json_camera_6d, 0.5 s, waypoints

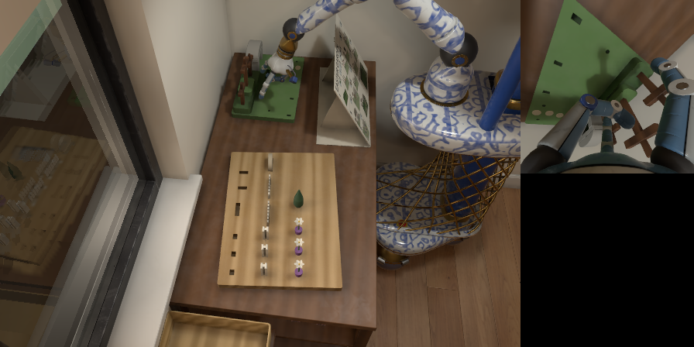R 45 -320 1725, -26 58 78, -96 -20 -17, 106, tips 0 28 99, 65 37 146, -70 40 146. Base. Camera 1299, -4 -61 -79
{"arm": {"position": [0.045, -0.320, 1.725], "rotation": [-0.064, 0.792, -0.608, -0.965, -0.205, -0.166], "gripper": 0.106, "thumb": [0.000, 0.028, 0.099], "index": [0.065, 0.037, 0.146], "middle": [-0.070, 0.040, 0.146]}, "base": [0.000, 0.000, 0.000]}

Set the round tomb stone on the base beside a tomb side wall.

{"arm": {"position": [0.049, -0.161, 1.618], "rotation": [-0.058, 0.798, -0.600, -0.985, -0.143, -0.095], "gripper": 0.105, "thumb": [0.000, 0.027, 0.097], "index": [0.065, 0.036, 0.146], "middle": [-0.070, 0.040, 0.146]}, "base": [0.000, 0.000, 0.000]}
